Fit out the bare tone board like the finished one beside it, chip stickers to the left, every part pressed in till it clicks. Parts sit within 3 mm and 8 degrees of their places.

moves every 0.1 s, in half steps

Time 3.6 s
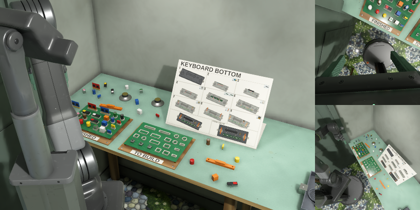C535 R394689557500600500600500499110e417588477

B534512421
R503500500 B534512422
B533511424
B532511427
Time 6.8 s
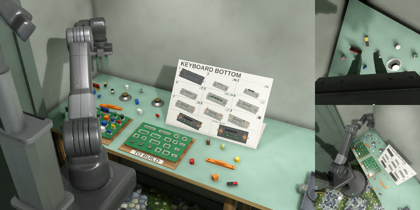C535 R424735671500600499600500503028e420650580

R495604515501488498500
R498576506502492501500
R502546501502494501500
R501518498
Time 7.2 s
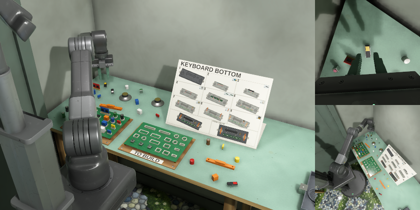C535 R424750673500600500600500509028e419662584

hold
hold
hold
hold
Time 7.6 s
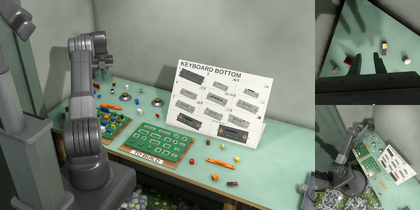C535 R423750673500600500600500509028e419662584

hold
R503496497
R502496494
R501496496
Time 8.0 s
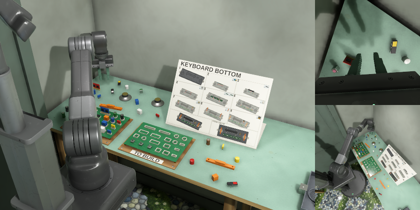C535 R424750672500600500600500509028e420662584

hold
hold
hold
R520498499500502500500
R543498503500504500500
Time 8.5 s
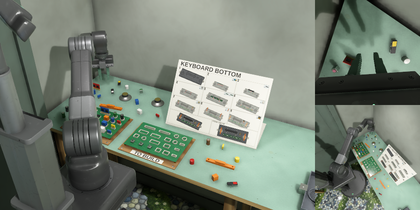C535 R425750672500600500600500509028e420662584

R569498509500506500500
R580498511500508500500
R567500508500506500500
R544498504500504500500
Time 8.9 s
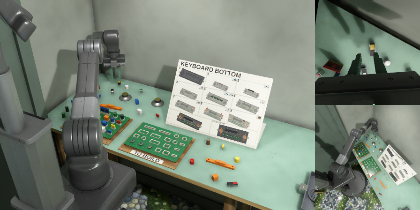C535 R440750675500600500600500504028e428667586

R520496499
R507498498
hold
hold
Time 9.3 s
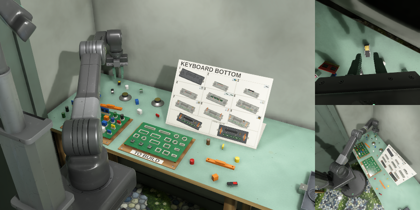C535 R442750675500600499600500503028e430668587

R500512497
R500526497503500500500
R498534499
R500532497
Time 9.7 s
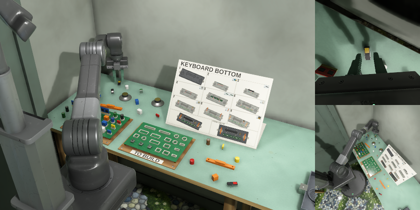C535 R442755676500600500600500503028e430670587

R500524497
R501514496
hold
hold
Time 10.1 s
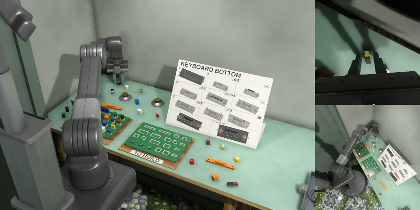C535 R442759675500600500600500503028e429672587

R501498498500500500472
hold
hold
R500496497
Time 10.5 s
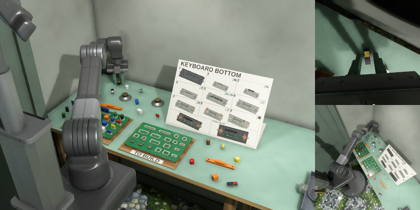C535 R442759676500600500600500503018e430673588

hold
hold
hold
hold
R501478496
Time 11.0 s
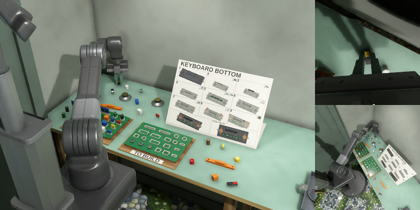C535 R442759676500600500600500503014e429672588

R502456494500498500500
R509428474500490500500
R516418448500484500500
R525428419500478500500
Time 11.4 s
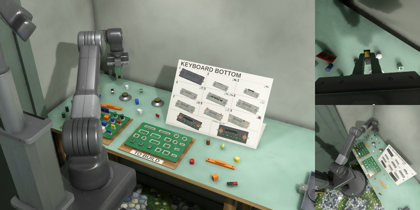C535 R445744668500600501599500512014e431656583

R532458398500474500500
R537480387499474502500
R538494382497472500500
R537500384498470499500
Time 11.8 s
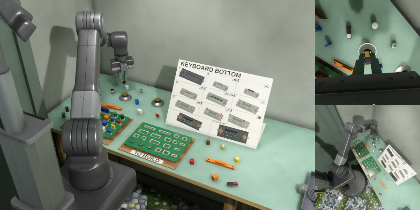C535 R453740644500600500595500532014e435631571

R537498384498468499500
R538498382498468499500
R538500382500468500500
R537498384500466500500
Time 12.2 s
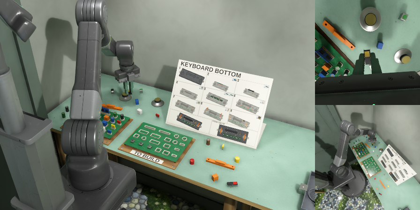C535 R461740619500600501584500555014e439617559

R537498384498466499500
R537498384497468500500
R537500384499470502500
R537500384500470500500
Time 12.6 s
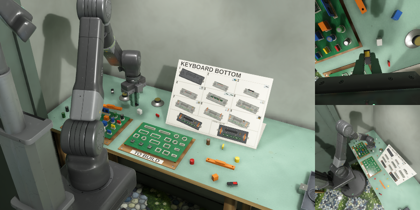C535 R469740594499600501568500573014e444607548

R537502387498472499500
R536510388498474499500
R534522397500476500500
R525538419500482500500
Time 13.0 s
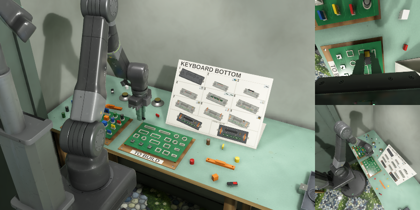C535 R477744572499600501553500585014e450602540

R517548446498486499500
R507542474
R501528490500496500500
R500512497
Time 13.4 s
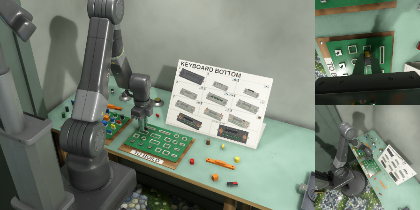C535 R478752567500600500548500588014e454606545

hold
hold
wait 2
R497500500
hold
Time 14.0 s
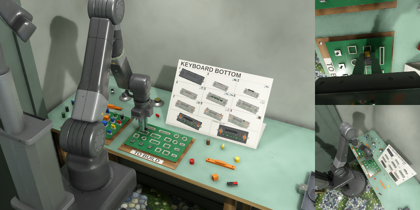C535 R478752567500600500548500588014e454607545

hold
R500500500
hold
hold
R500504497
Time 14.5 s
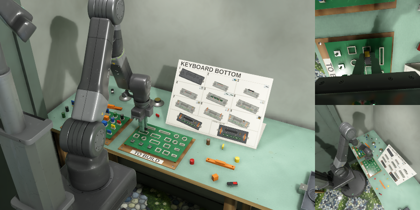C535 R478752567500600500548500588014e454607545

R500510497
R500514497
R500514497
R500508497
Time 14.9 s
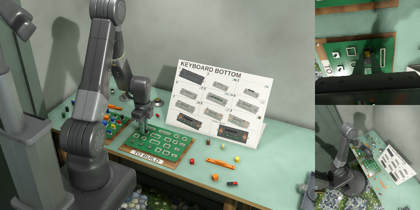C535 R478755567500600500548500588014e455609548

hold
hold
hold
R498498499500500500510
R498498499500500500509
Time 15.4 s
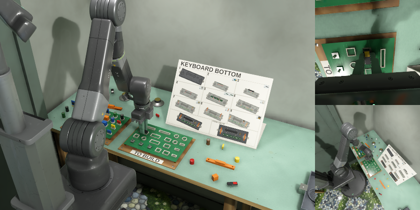C535 R478756567500600500548500588014e455609548

hold
hold
hold
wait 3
R500478497500502500505
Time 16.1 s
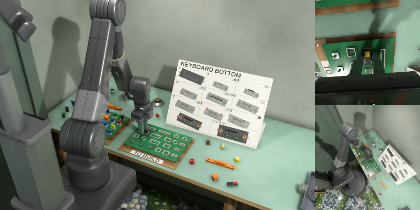C535 R478755567500600500548500588023e455609548

R496458505500504500500
R484442531500510500500
R469440563500518500500
R457456587500524500500
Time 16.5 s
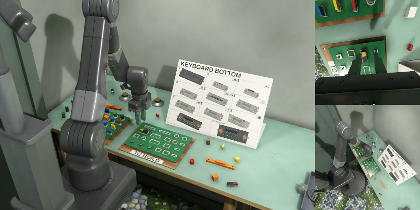C535 R475744574500600500555500584028e450603541

R450478600500528500500
R448492606500530500500
R448498606500532500500
R448500606500534500500
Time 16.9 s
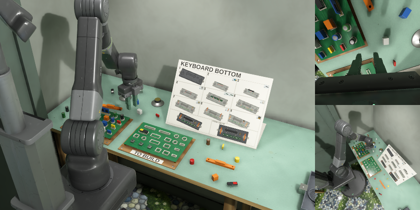C535 R464742597500600500572500569028e442607548

R448500606502534501500
R448498606502534501500
R449498604502534501500
R449498604502534501500
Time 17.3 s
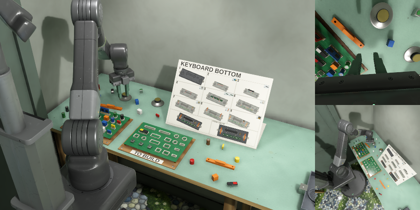C535 R452742620500600499588500548028e435616559

R448500606503532500500
R448502606501530498500
R451506603500530500500
R454516595502526501500
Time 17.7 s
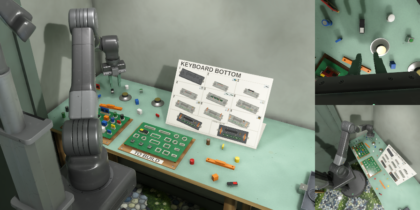C535 R441743644501600499597500526028e429629570

R462526581502520501500
R475532550502514501500
R489528522503508500500
R498514506
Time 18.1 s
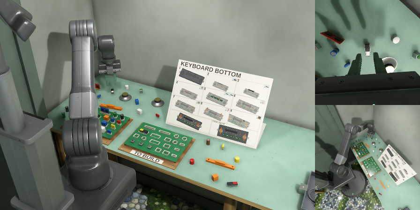C535 R435749656500600500599500515028e425642577

hold
hold
R503498497
hold
R503498497
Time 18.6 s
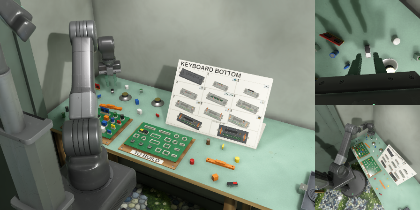C535 R435750656500600500599500515028e425643577

R504498495
hold
hold
hold
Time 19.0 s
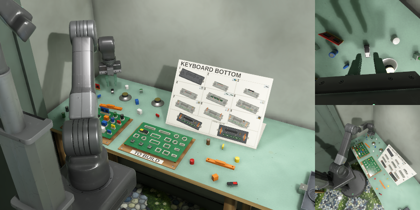C535 R435750656500600500599500515028e425642577

R500512497
R500528497
R500534497
R500532497
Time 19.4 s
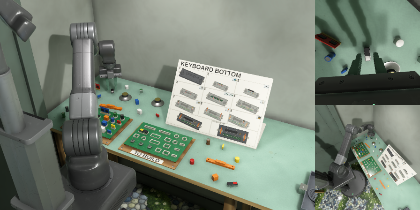C535 R435756656500600500599500515028e425645579

R501524496
R500514497
hold
R501500498
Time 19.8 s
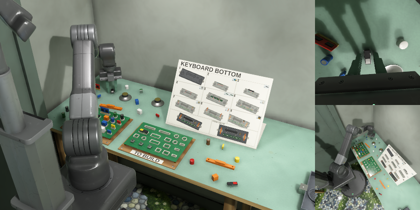C535 R435759656500600500599500515028e425647580

R501498498500500500472
hold
hold
hold
hold
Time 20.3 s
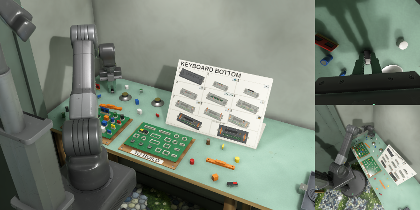C535 R435759656500600500599500515014e425648580

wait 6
R500496497
hold
R500498497
hold
R500496497
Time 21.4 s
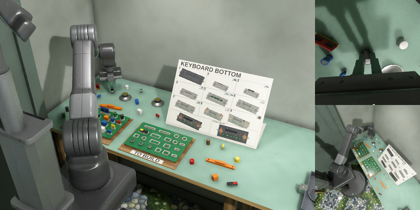C535 R435759656500600500599500515014e425648580

R501478498500502500500
R502458494500506500500
R512432476502520501500
R525416456500536500500
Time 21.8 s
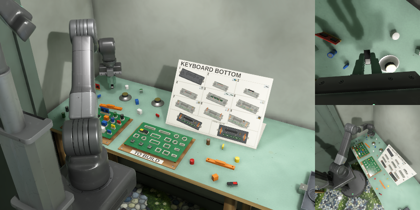C535 R437748653500600501600500504014e426641576

R542430430500548500500
R550458411499554502500
R557480401499558502500
R559492398500562500500
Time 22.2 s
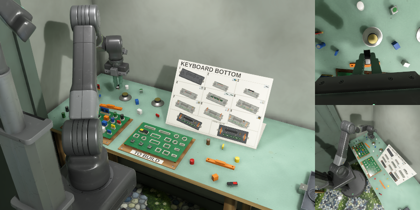C535 R448740634500600500593501463014e432623565

R559498395498564499500
R559498395498566499500
R559498398500570500500
R559498398500572500500
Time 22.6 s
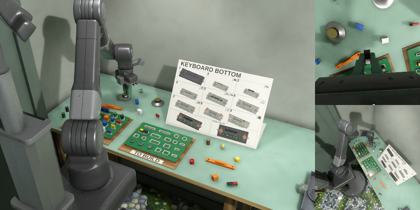C535 R461740612500600501562501422014e439613555

R558498397500570500500
R558498397500570500500
R559498398499570502500
R559498398497568500500
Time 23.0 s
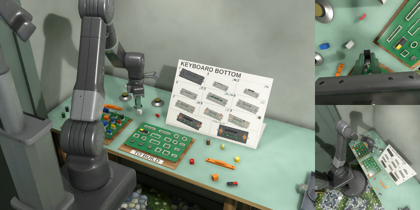C535 R474740590499600501514501401014e447605546

R559500398498564499500
R557502398498560499500
R555512400500556500500
R553522408500550500500
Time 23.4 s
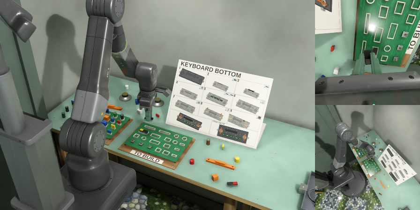C535 R486742568499600501470500405014e455601537

R540538429498540499500
R525548453498528499500
R512540476498516499500
R505528491500508500500
